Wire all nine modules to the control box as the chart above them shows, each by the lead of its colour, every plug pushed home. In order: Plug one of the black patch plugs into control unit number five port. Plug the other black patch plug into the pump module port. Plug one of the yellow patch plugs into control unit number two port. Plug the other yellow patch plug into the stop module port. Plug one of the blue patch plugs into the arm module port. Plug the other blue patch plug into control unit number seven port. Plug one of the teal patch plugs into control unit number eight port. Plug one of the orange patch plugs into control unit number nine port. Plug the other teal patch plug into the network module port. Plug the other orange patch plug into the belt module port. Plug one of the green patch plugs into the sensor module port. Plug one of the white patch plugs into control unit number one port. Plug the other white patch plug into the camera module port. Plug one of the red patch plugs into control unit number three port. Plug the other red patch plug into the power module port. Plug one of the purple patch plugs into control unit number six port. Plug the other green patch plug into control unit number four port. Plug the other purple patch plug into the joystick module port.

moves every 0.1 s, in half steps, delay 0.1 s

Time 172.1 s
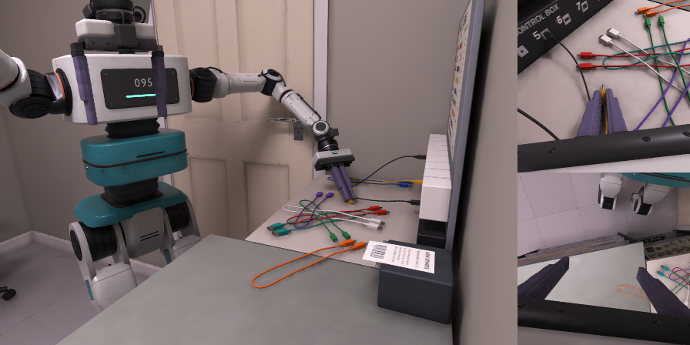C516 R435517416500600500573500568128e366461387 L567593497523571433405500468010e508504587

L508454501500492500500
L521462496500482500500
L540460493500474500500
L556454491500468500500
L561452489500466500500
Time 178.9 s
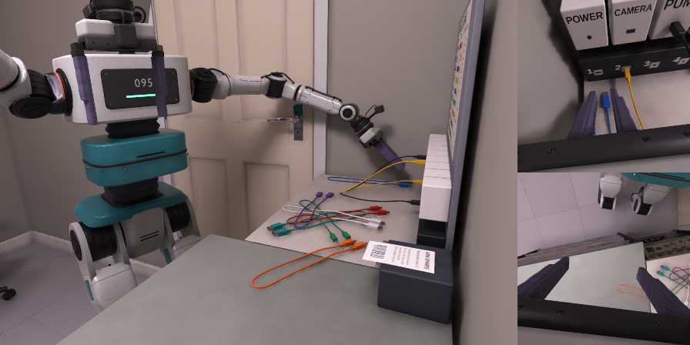C516 R434517416500600500573500568128e366461387 L622582533563571469456500410026e513508580

hold
hold
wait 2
L500500500
L502510501
L503528497500502500500
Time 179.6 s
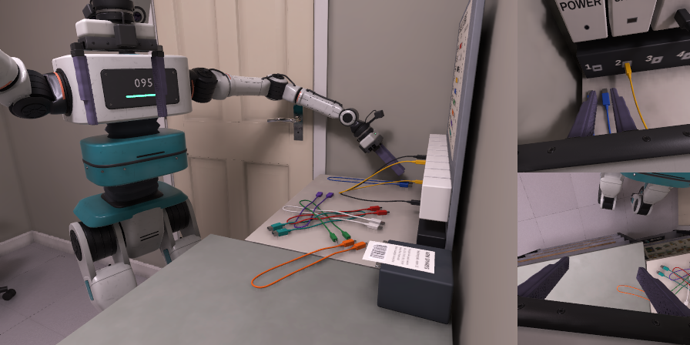C516 R434517416500600500573500568128e366461387 L622585533563571469456500410026e514509579

L504538495
L506534496
L508526497
L509524495
L508518497
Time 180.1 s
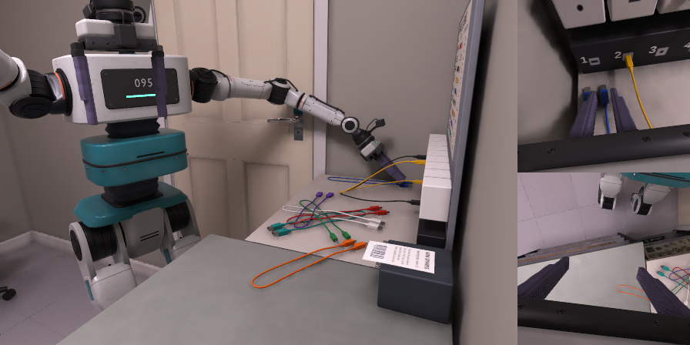C516 R434517416500600500573500568128e366461387 L623593532563571468455500411026e516513575

L505508498
hold
hold
L500500500500502500474
hold
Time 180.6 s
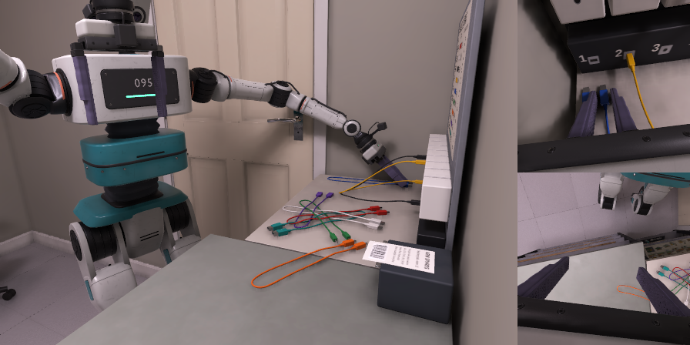C516 R434517416500600500573500568128e366461387 L624595532563571468455500411026e517515574

L500502500500500500500
hold
L498500499
hold
hold
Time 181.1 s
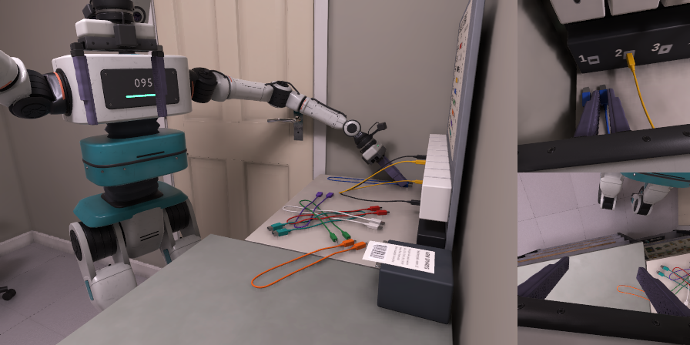C516 R434517416500600500573500568128e366461387 L624595532563571468455500411015e517515574

L494478504
L489454506
L488438508
L490430504
L490416504
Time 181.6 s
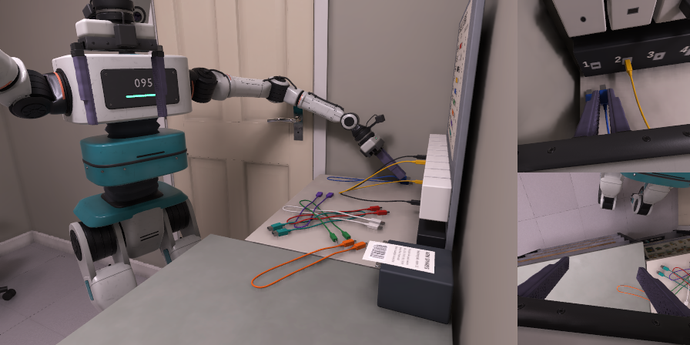C516 R434517416500600500573500568128e366461387 L622585533563571468455500411015e513509580

L487404505
L483400504
L479404493
L467422469e483486521
L454444444e487494516
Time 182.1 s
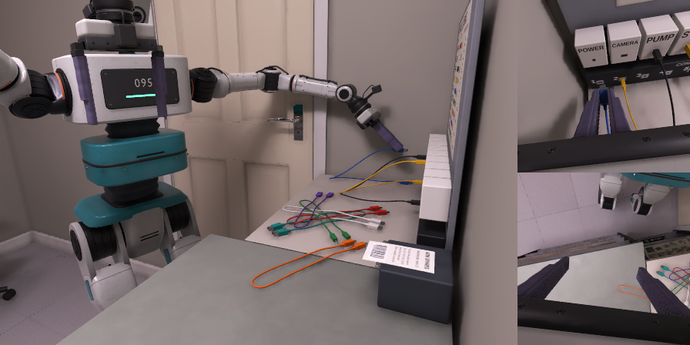C516 R434517416500600500573500568128e366461387 L618561533563571468455500411015e508502586

L448470426e492498508
L446490417
L445500414
L443502413
L443502413
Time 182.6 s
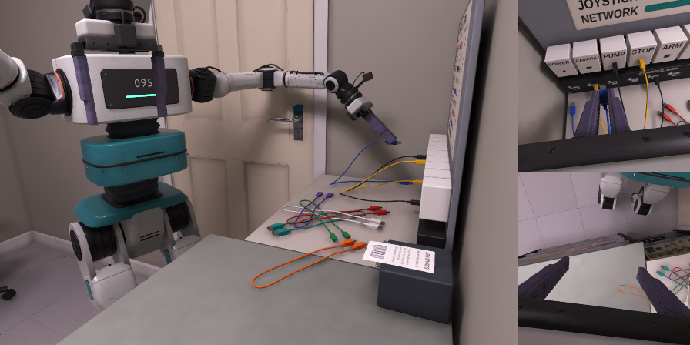C516 R434517416500600500573500568128e366461387 L604553514563571468455500411015e507501587

L445502414
L443500413
L448502413
L468508415
L494518422
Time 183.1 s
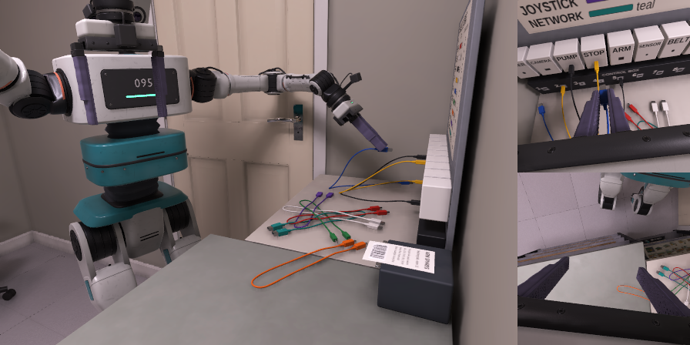C516 R434517416500600500573500568128e366461387 L588553490563571468455500411015e514506580

L528528438498502499500e532522444
L552532454
L554526469
L546522478
L537510483
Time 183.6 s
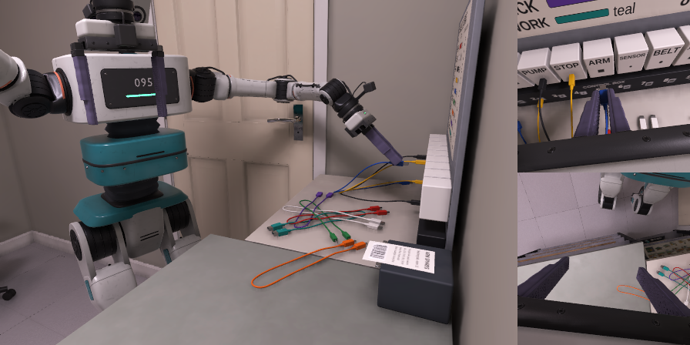C516 R434517416500600500573500568128e366461387 L595560474563571467454499411015e522512565

L530504485
L519500491
hold
hold
hold
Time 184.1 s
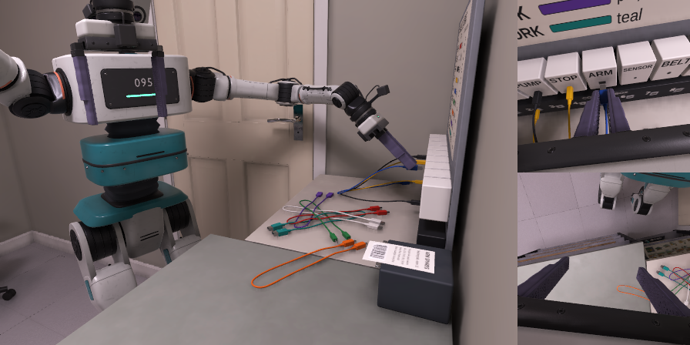C516 R434517416500600500573500568128e366461387 L602562471563570467454500411015e524514559

hold
L503500499
L507500499
L509500495
L509500495
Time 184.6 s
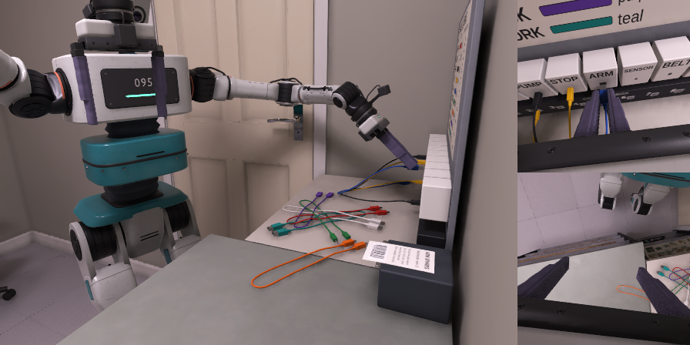C516 R434517416500600500573500568128e366461387 L603562470563570467454500411015e524514559

L510500496
L510500496
L513500495
L516500494
L516500494
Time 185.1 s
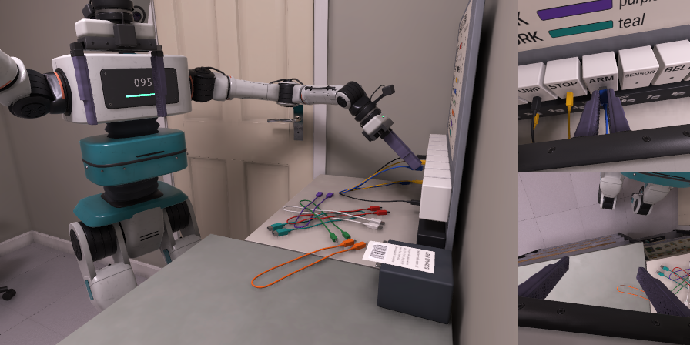C516 R434517416500600500573500568128e366461387 L605562469562571467454499411015e524515556

L516500492
L516500492
hold
hold
hold
L505500498
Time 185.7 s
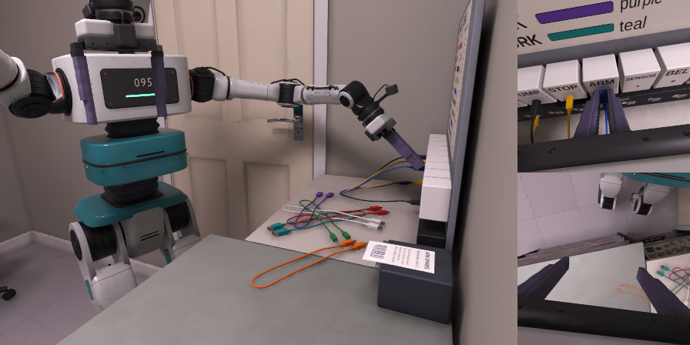C516 R434517416500600500573500568128e366461387 L606562468562571467454500411015e525515554

L502500501499500497510
hold
L500500500
hold
hold
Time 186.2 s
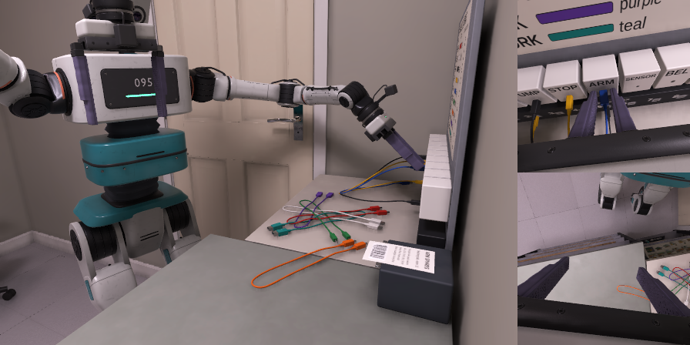C516 R434517416500600500574500568128e366461387 L606562468563570467454500411025e525515555

hold
L485480509
L473462523500498500500
L482464542502492501500
L501480561502486501500
L521490585500480500500
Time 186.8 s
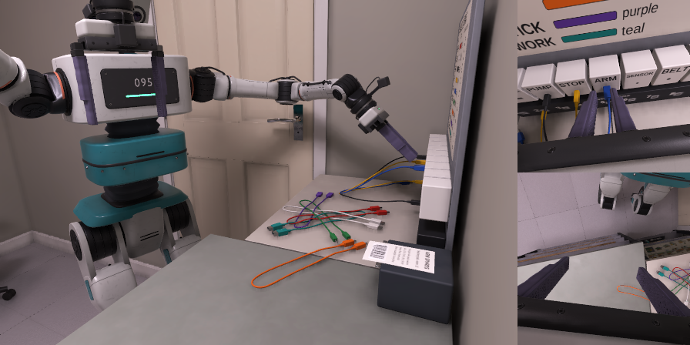C516 R434517416500600500573500568128e366461387 L602556474564570469456500410025e523513560

L533496603499476502500
L537498609499474502500
L537498609500472500500
L537498609500472500500
L537496609500472500500
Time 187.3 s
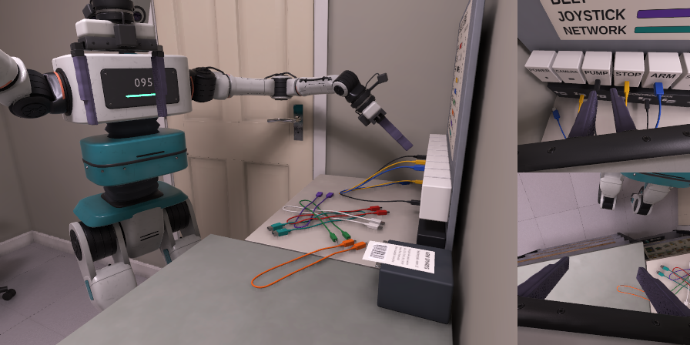C516 R434517416500600500573500568128e366461387 L611554501569571484478500403025e519509571

L535498608502472501500
L535500608502472501500
L534506605500470500500
L532518596501472498500
L524550566501482498500
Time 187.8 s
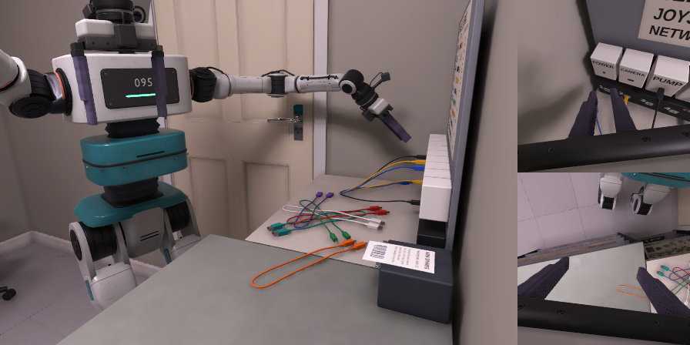C516 R434517416500600500573500568128e366461387 L621554530570571503505499400025e516507576

L515584537
L507604514
L503604503e511520483
L501586498e510518482
L501560498e509514484
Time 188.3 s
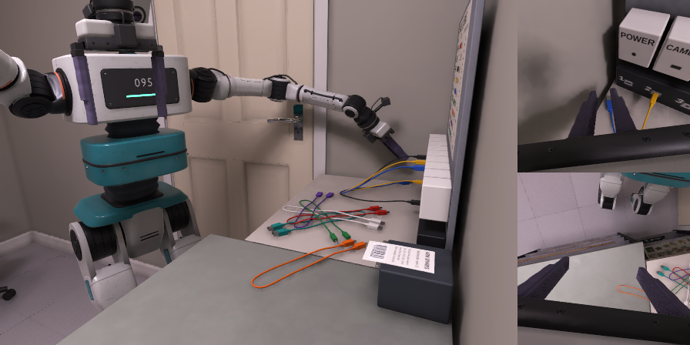C516 R434517416500600500574500568128e366461387 L625577540570571509513500401025e517511575

L498534499
hold
hold
hold
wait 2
L502518494
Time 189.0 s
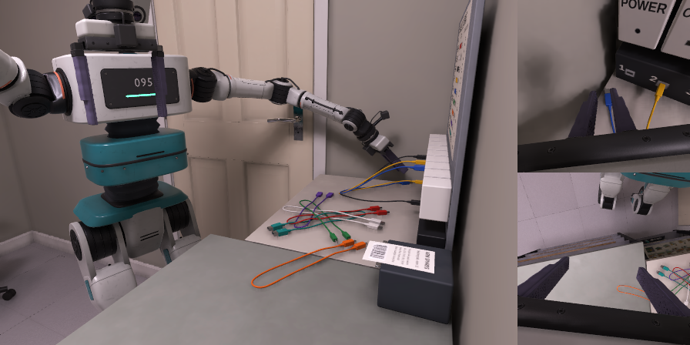C516 R434517416500600500573500568128e366461387 L625585540570570509513500401025e518513573

L505536489
L506538492
L508530497
L508524501
L509522499
